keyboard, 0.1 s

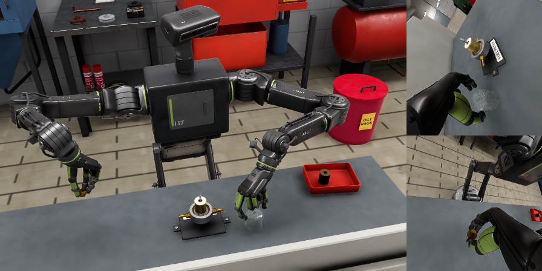R -387 795 807, -9 94 -33, 42 34 84, 17, tips 15 30 124, 24 62 125, 6 62 125, -10 43 56, -22 42 51. L 124 894 803, 16 95 -28, 88 -1 48, 61, tips 15 -9 124, 24 -84 125, 6 -86 125, -10 -41 65, -21 -39 59. Base. Camera 967, -2 60 80, 100 4 0

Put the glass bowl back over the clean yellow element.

R> x15 L> f7 x9 thumb 0 -1 0 middle 0 1 0
